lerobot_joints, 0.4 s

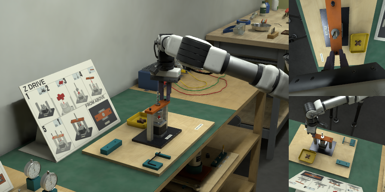R joints -38 111 99 96 70 79 -154, 765 -91 163, 1 -1 -100, 99 17 0, 16. Torso joints 636. Base. Camera 24 1317 761, 48 -81 -35, -86 -51 0
{"j1.pos": -37.9, "j2.pos": 110.7, "j3.pos": 98.8, "j4.pos": 95.6, "j5.pos": 69.9, "j6.pos": 79.3, "j7.pos": -154.1, "grip.pos": 15, "t1.pos": 635.6, "forward.pos": 0.0, "left.pos": 0.0, "turn_left.pos": 0.0}

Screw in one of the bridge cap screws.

{"j1.pos": -37.9, "j2.pos": 110.7, "j3.pos": 98.8, "j4.pos": 95.6, "j5.pos": 70.0, "j6.pos": 79.3, "j7.pos": -154.1, "grip.pos": 0, "t1.pos": 635.6, "forward.pos": -0.1, "left.pos": 0.0, "turn_left.pos": 0.0}
